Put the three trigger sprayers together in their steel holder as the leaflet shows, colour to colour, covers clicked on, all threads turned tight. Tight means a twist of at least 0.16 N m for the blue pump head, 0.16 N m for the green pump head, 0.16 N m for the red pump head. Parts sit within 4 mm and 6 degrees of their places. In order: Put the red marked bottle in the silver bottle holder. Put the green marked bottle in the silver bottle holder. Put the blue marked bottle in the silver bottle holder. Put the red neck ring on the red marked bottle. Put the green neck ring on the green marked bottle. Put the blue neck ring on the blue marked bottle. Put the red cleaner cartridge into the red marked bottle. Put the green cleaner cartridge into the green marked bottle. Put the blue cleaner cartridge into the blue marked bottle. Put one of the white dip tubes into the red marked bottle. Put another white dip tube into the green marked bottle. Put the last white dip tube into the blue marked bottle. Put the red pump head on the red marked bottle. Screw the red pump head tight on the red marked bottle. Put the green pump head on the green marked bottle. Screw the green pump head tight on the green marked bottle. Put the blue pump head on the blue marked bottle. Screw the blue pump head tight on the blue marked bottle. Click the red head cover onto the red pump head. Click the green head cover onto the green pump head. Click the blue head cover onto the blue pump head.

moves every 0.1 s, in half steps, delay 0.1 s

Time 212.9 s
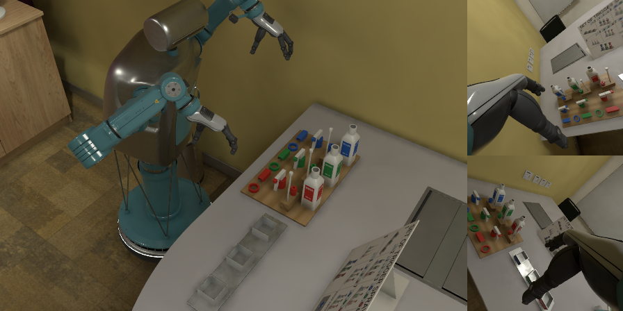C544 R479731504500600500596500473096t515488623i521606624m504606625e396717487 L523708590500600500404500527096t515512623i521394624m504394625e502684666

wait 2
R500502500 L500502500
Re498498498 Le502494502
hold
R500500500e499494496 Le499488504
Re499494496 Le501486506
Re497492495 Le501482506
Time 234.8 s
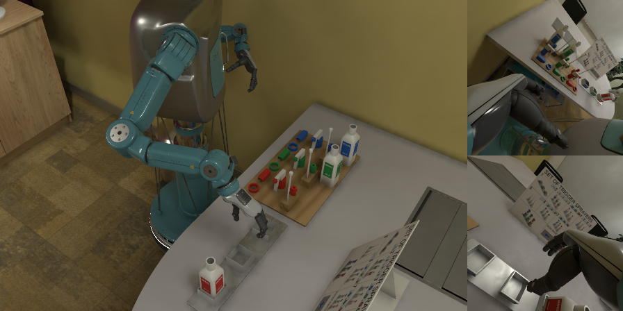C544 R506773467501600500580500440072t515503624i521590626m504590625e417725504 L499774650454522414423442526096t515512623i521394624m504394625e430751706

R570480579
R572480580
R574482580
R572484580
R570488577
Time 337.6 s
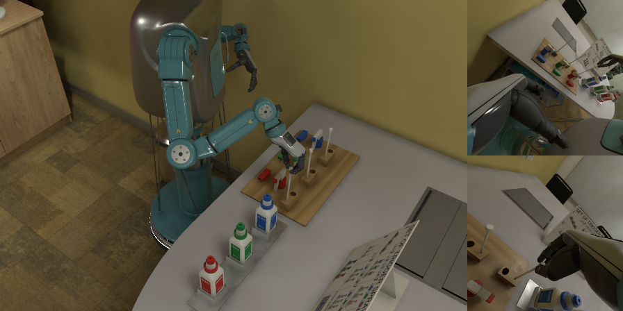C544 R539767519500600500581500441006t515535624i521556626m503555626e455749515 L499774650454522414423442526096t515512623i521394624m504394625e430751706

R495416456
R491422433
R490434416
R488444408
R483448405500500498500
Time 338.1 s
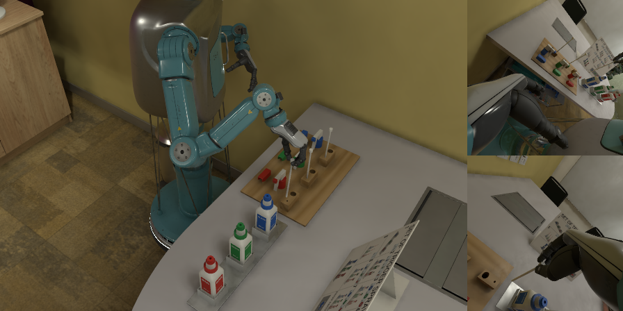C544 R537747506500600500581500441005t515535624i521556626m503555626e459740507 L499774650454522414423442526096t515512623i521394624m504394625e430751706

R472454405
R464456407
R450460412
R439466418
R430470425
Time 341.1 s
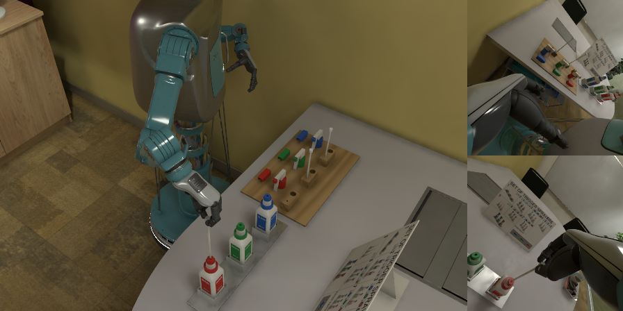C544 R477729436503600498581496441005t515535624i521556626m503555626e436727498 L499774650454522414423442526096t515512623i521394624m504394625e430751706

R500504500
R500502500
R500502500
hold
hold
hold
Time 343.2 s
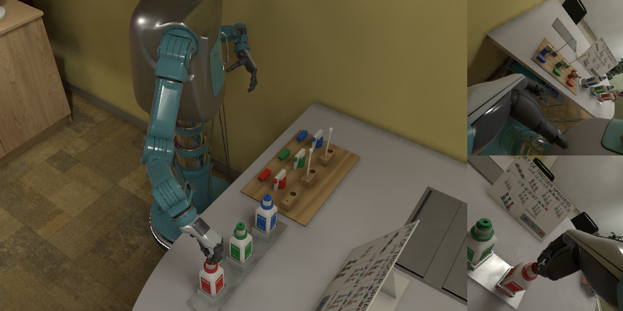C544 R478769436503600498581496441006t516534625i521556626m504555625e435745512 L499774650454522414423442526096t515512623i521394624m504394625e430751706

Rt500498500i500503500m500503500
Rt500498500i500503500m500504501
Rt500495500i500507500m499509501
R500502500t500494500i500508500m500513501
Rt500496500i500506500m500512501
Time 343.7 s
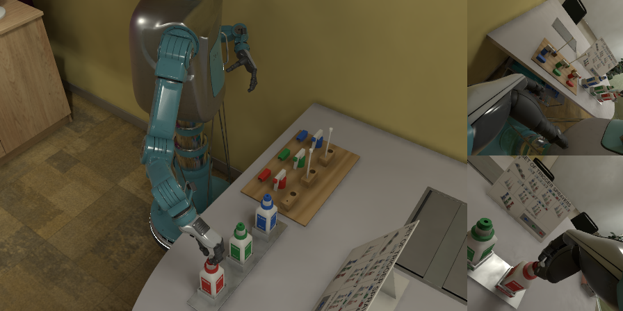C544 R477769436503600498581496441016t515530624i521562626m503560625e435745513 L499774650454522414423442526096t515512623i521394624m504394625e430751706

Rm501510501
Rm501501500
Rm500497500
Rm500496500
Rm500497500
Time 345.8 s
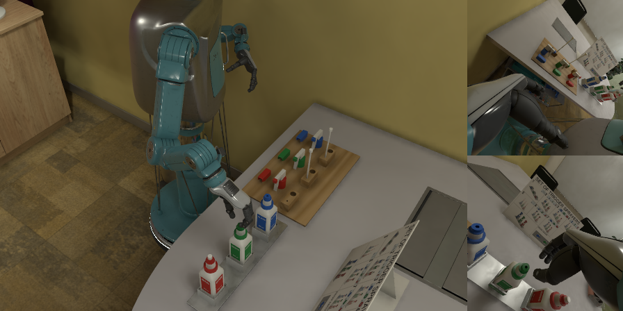C544 R498761463503600498581497441024t515527624i521566626m504566625e438753522 L499774650454522414423442526096t515512623i521394624m504394625e430751706

R568498589
R568498589
R565498591
R565498591502500500500
R568498589
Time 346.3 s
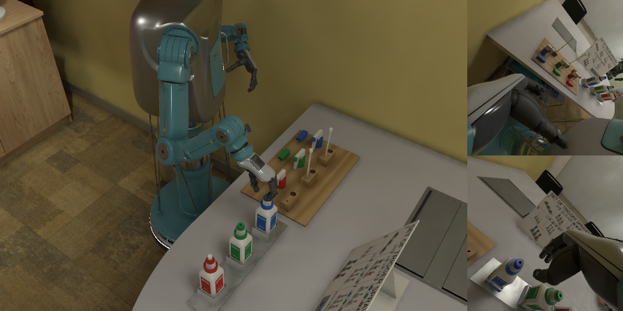C544 R516760488502600498580497441026t515526624i521567626m504568625e446758529 L499774650454522414423442526096t515512623i521394624m504394625e430751706

R568498589502498502500
R567498591
R567496591502500500500e565506533
R567496591
R567498591
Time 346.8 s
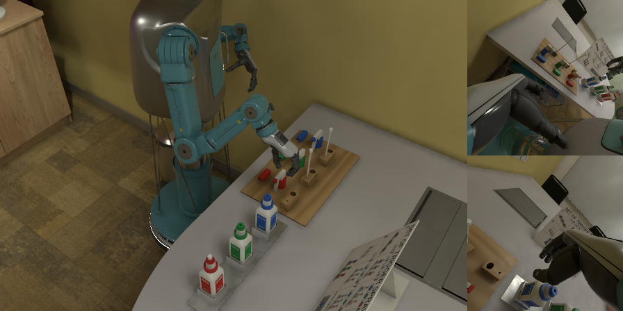C544 R534760512501600499580499441026t515526624i521567626m504568625e461760535 L499774650454522414423442526096t515512623i521394624m504394625e430751706

R566498589
R568498589502500500500e560490526
R567506591e554486515
R562518586e544484505
R546534564e521492508
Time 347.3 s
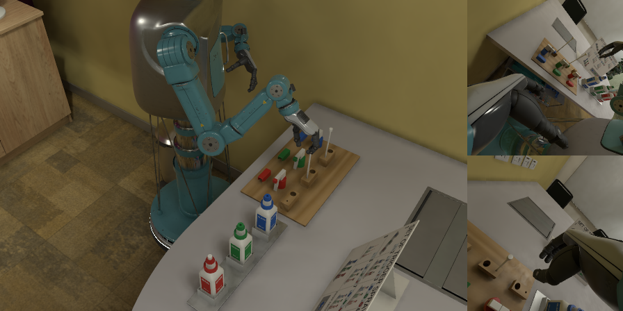C544 R552759536500600500580500440026t515526624i521567626m504568625e477758543 L499774650454522414423442526096t515512623i521394624m504394625e430751706

R527542538
R513532517
R503516505
R500506500
hold
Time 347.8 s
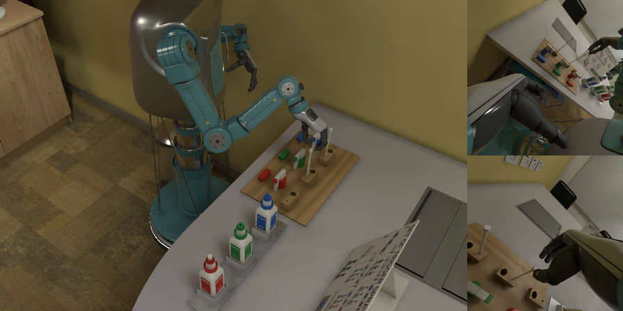C544 R559767546500600500580500440026t515526624i521567626m504568625e479758545 L499774650454522414423442526096t515512623i521394624m504394625e430751706

hold
R500502500
hold
hold
hold
R498510500
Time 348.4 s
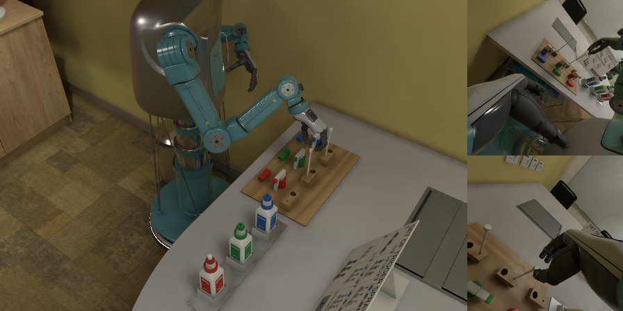C544 R559767546500600500580500440026t515526624i521567626m504568625e479758545 L499774650454522414423442526096t515512623i521394624m504394625e430751706

R498522502
R498528502500500502500
R498526502
R498518502
hold
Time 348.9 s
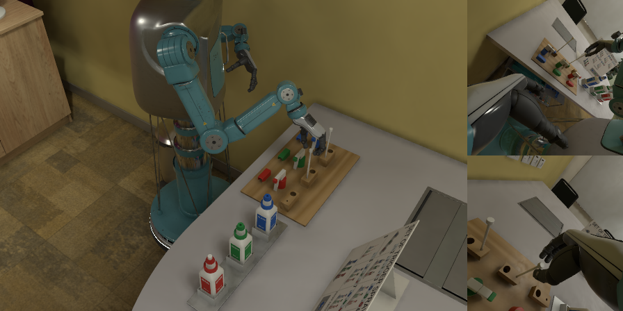C544 R558773546500600500580500440026t515526624i521567626m504568625e476759546 L499774650454522414423442526096t515512623i521394624m504394625e430751706

hold
Rt500503500i500496500m500497500
Rt500505500i500494500m500495500
Ri500494500m500495500
Rt500504500i500494500m500495500
Rt500504500i500494500m500495500
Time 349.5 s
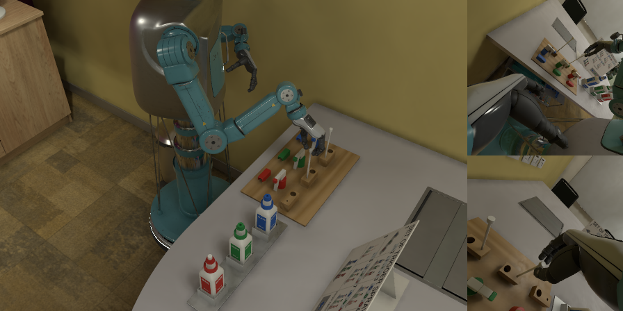C544 R558773546500600500580500441017t515530624i521562626m504563625e476759546 L499774650454522414423442526096t515512623i521394624m504394625e430751706

Rt500504500i500494500m500495500
Rt500504500i500493500m500494500
Rt500504500i500494500m500494500
Rt500501500i500497499m500499500
Rt500503499m500500499
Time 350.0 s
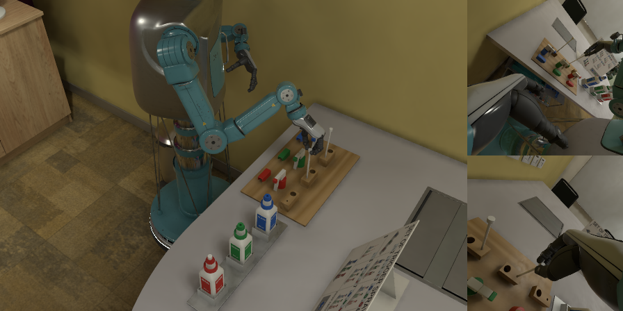C544 R558773546500600500580500441006t516534625i522554627m504556626e476759546 L499774650454522414423442526096t515512623i521394624m504394625e430751706

hold
Rm500499499
hold
hold
R500484500
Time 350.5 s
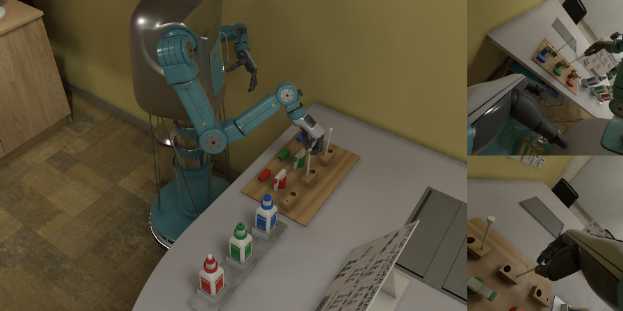C544 R558773546500600500580500441006t516535624i522553626m504557626e476759546 L499774650454522414423442526096t515512623i521394624m504394625e430751706

R502466500
R502448500e528484483
R498434498e533480478
R485424483
R471420470
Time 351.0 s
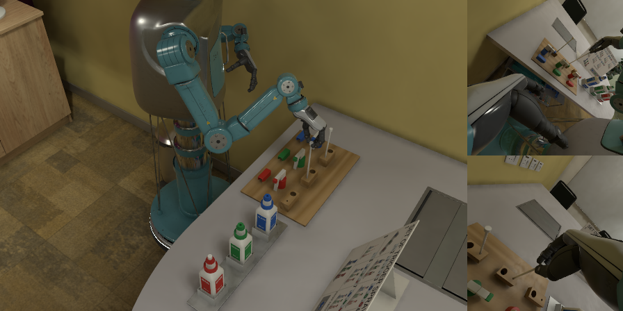C544 R558763546500600500580500440006t516535624i522553626m504557626e481756543 L499774650454522414423442526096t515512623i521394624m504394625e430751706

R465430460500500500500e518502540
R460450455e518516612
R454464454e524508631
R444464444e537484618
R436460432e554462599
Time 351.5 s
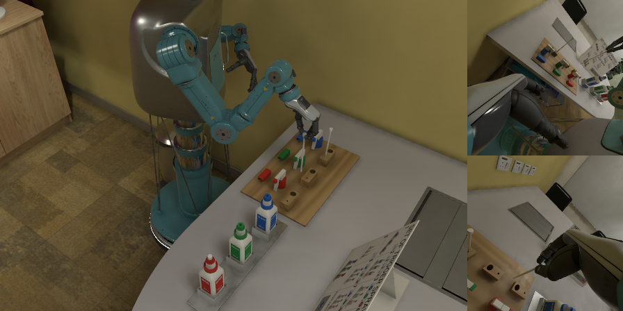C544 R549747536501600501581500441006t516535624i522553626m504557626e487756558 L499774650454522414423442526096t515512623i521394624m504394625e430751706

R433460429e568444577
R433460429e579426553
R433458429e584412527
R433458429e585400503
R433458429e580394479
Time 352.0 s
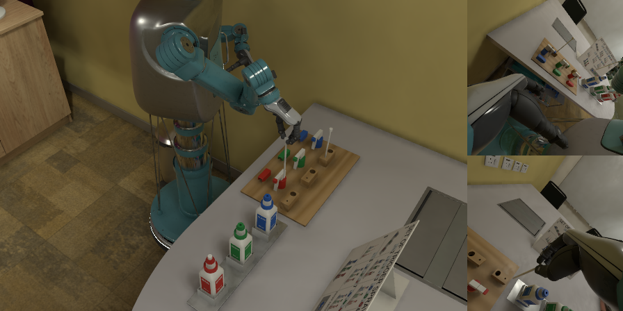C544 R532736518501600501581500441005t516535624i522553626m504557626e505740575 L499774650454522414423442526096t515512623i521394624m504394625e430751706

R433458429e570390457
R435458428499500504500e556394436
R438460424e539402418
R441466419e523414409
R444472413e507430404
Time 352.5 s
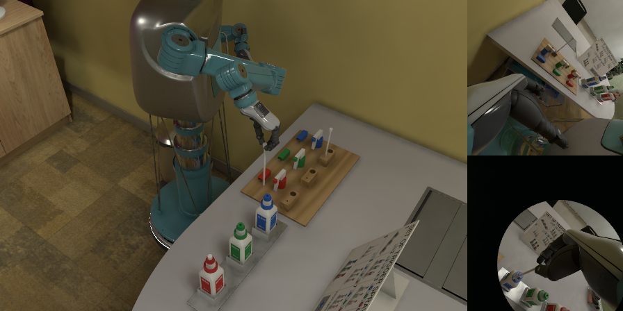C544 R514725499501600501581500441005t516535624i522553626m504557626e522712562 L499774650454522414423442526096t515512623i521394624m504394625e430751706

R451476409e498432408
R456484405500502502500e492422419
R460496404e486420428
R465510409e480428437
R477528434e482454458
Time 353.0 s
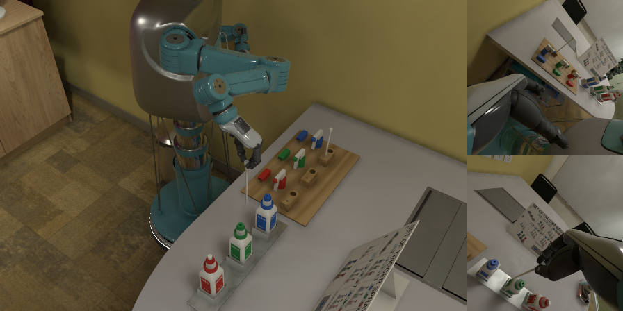C544 R501720474500600502580501441005t516535624i522553626m504557626e521692538 L499774650454522414423442526096t515512623i521394624m504394625e430751706

R487538463e490490478
R495528485e496504491
R499514496
hold
hold
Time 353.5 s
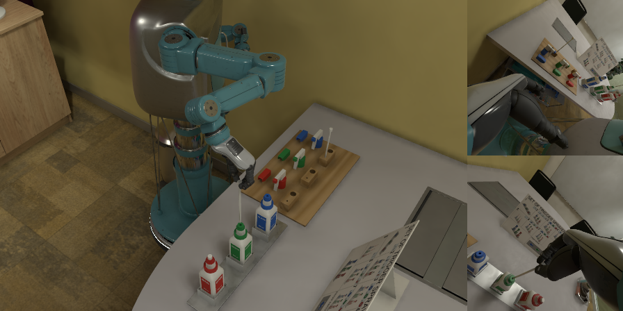C544 R498726465499600501580501440005t516535624i522553626m504557626e518686531 L499774650454522414423442526096t515512623i521394624m504394625e430751706

hold
hold
hold
R504506499
R506510499498500502500
R504512501
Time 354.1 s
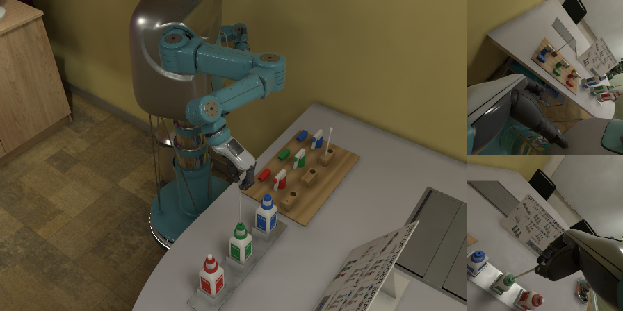C544 R498727465499600501580501440005t516535624i522553626m504557626e518687531 L499774650454522414423442526096t515512623i521394624m504394625e430751706

R502510500
R500508500
R500506500
hold
hold
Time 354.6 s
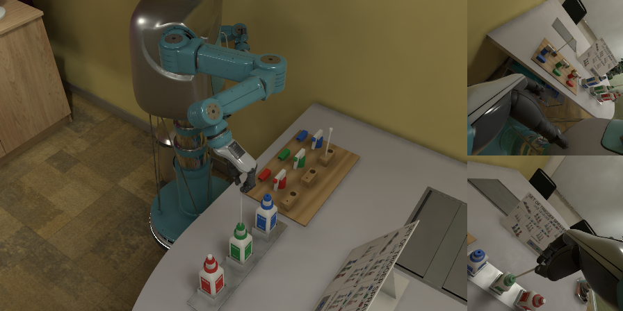C544 R499729465499600500580501440005t516535624i522553626m504557626e519689532 L499774650454522414423442526096t515512623i521394624m504394625e430751706

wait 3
R500514500
R500530500
R500556500
R500580498
R500596498
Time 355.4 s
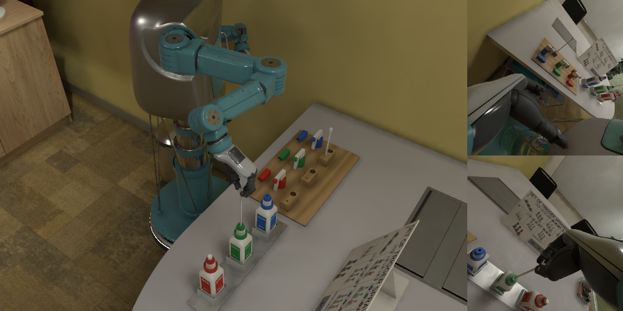C544 R499736465499600500580501440005t516535624i522553626m504557626e519692532 L499774650454522414423442526096t515512623i521394624m504394625e430751706

R500602500e495550503
R500602502e493546503
R500596502
R500574500500500500500
R500550500
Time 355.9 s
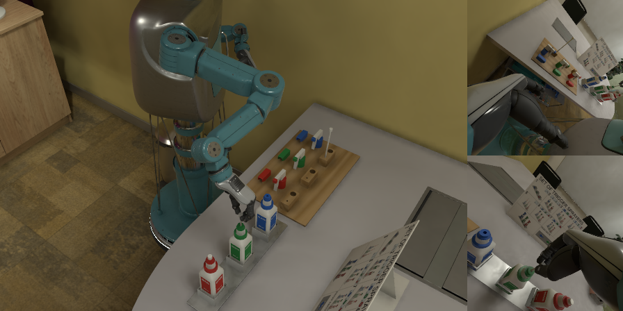C544 R499762465499600500580501440005t516535624i522553626m504557626e517705533 L499774650454522414423442526096t515512623i521394624m504394625e430751706

R500528500
R500512500
Rt500501500i500499500m500499500
Rt500499500i500501500m500501500
Rt500498500i500502500m500502500
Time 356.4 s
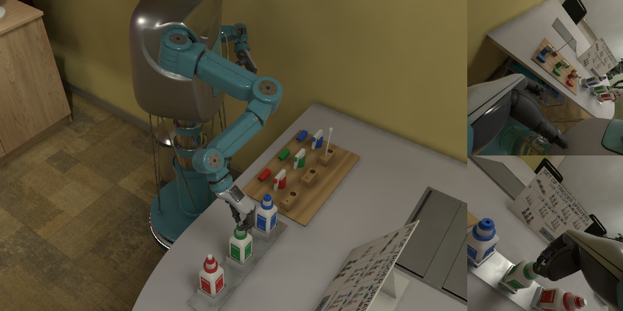C544 R499769464499600500580501440006t516535625i522553626m504557626e516710533 L499774650454522414423442526096t515512623i521394624m504394625e430751706

Rt500498500i500503500m500503500
Rt500497500i500503500m500503500
Rt500495500i500507500m500505500
Rt500494500i500510500m500506500
Rt500497500
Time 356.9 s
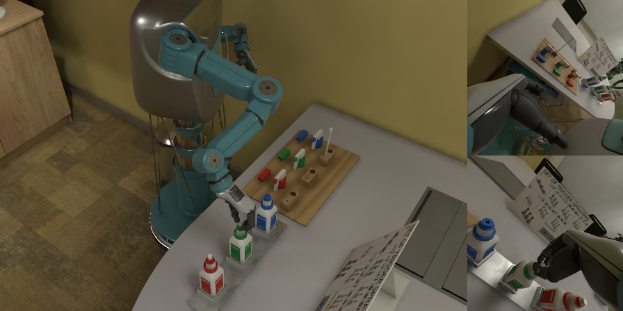C544 R499769464499600500580501440014t515531625i522558626m504561626e516710533 L499774650454522414423442526096t515512623i521394624m504394625e430751706

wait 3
Ri499500500
hold
hold
R505484505
R511468516
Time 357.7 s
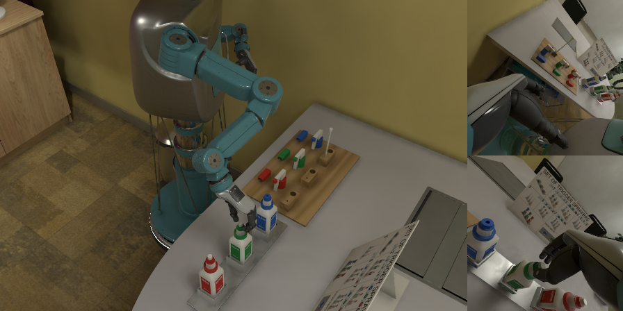C544 R499769464499600500580501440024t515528625i521566626m504566626e516710533 L499774650454522414423442526096t515512623i521394624m504394625e430751706

R530462543e525470546
R550464567e534460576
R563476582e535440591
R566490587e528418593
R565498591e516408591
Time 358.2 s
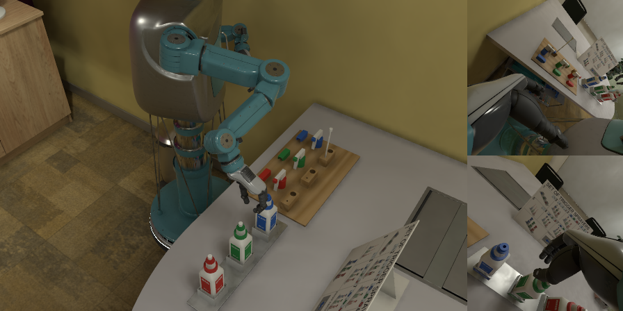C544 R508761477499600500580501440023t515528625i521566626m504566626e523700548 L499774650454522414423442526096t515512623i521394624m504394625e430751706

R561496584e504418582
R538496553e501484567
Re499554545
R502502500e496590530
Re489594524
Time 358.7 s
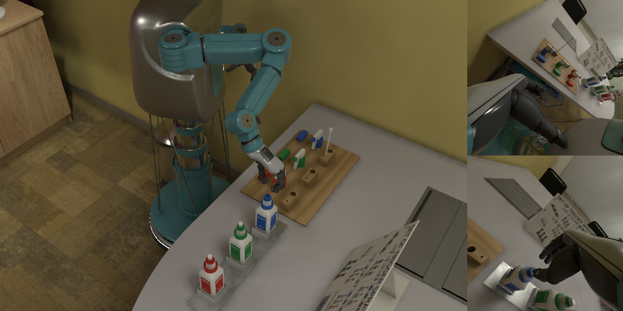C544 R520760494498600500580501440023t515528625i521566626m504566626e525691567 L499774650454522414423442527096t515512623i521394624m504394625e430751706

Re484594519
Re477594514
Re472594509
Re465590503
Re460588498
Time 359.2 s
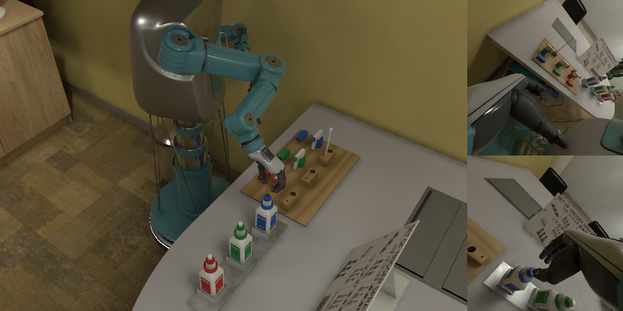C544 R520760494498600500580502440023t515528625i521566626m504566626e520716572 L499774650454522414423442526096t515512623i521394624m504394625e430751706

Re455584493
Re451580488
Re446576483
Re444574476
Re438568471
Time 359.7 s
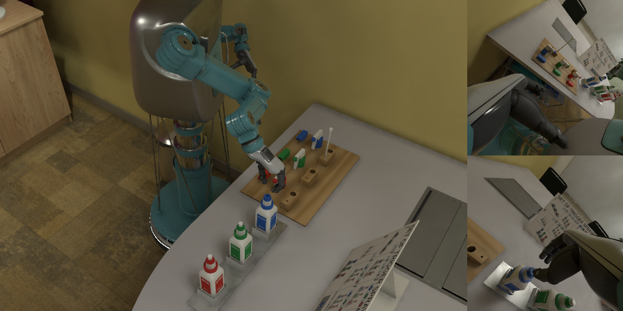C544 R520760494498600500580502440023t515528625i521566626m504566626e508738570 L499774650454522414423442526096t515512623i521394624m504394625e430751706

Re435564467
Re432556464
Re429552459
Re426544454
Re424538450
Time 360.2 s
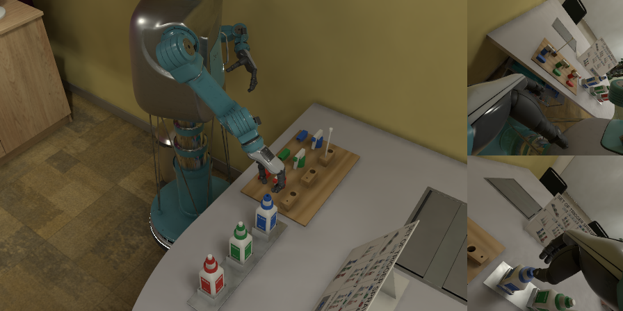C544 R520760494498600500580502440023t515528625i521566626m504566626e490754561 L499774650454522414423442526096t515512623i521394624m504394625e430751706

Re423530446
R500500500e424524444
Re422514439
R502500500e423506437
R521498527t500499500i500501500m500501500e440502453
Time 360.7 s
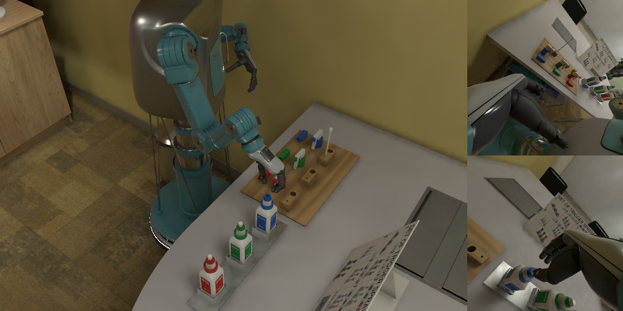C544 R520761494498600500580502440023t515528625i521566626m504566626e470761546 L499774650454522414423442526096t515512623i521394624m504394625e430751706

R547498562e473500480
R563498584e501500496
R568498589500500498500t500499500e522500513
R568496589e531498510
R567496591e536494511
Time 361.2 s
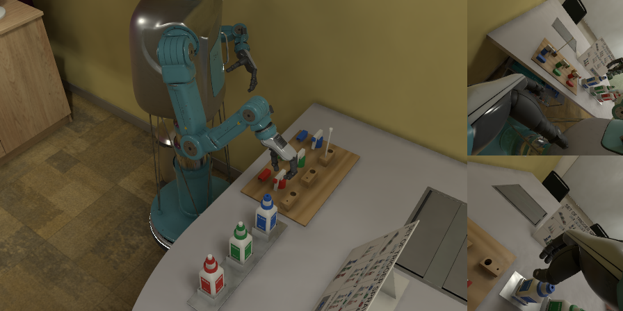C544 R532760509498600500580501440025t515527625i521567626m504567626e464761541 L499774650454522414423442526096t515512623i521394624m504394625e430751706

R565498591500498498500e540492506
R566498589e545490511
R566498589e549484508
R567496591e554480507
R566498589e557474501
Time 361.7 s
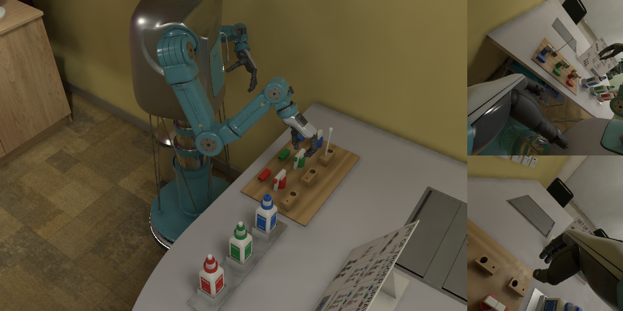C544 R550760533499600500581500441026t515526625i521567626m504567626e476758543 L499774650454522414423442526096t515512623i521394624m504394625e430751706

R566498589e560468496
R566498589e564462497
R566498589e567456503
R566504589e564458517
R564512588e555466540
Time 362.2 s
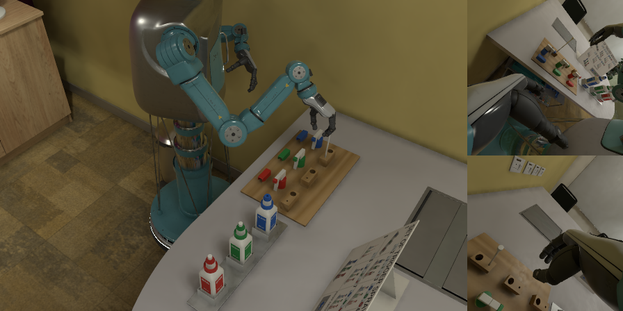C544 R568759557499600499580500441026t515526625i521567626m504567626e493749544 L499774650454522414423442526096t515512623i521394624m504394625e430751706

R553526572
R535540548
R518538524
R505522507
R500508500
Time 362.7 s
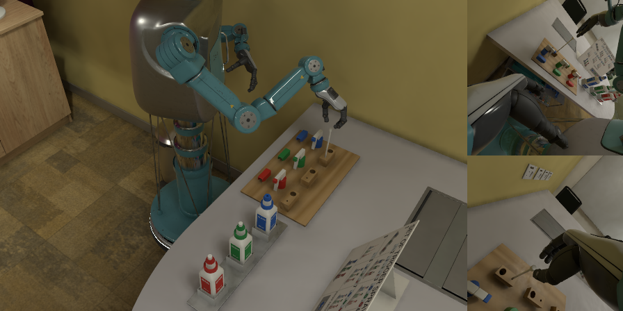C544 R579766573499600499580500441026t515526625i521567626m504567626e501745553 L499774650454522414423442526096t515512623i521394624m504394625e430751706

hold
hold
hold
hold
R500512502
R500524502500500498500
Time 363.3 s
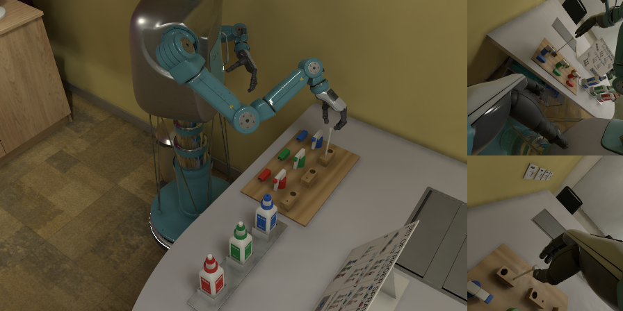C544 R579767573499600500581500441026t515526625i521567626m504567626e501745553 L499774650454522414423442526096t515512623i521394624m504394625e430751706

R500528502
R500526500
R500516500
hold
hold
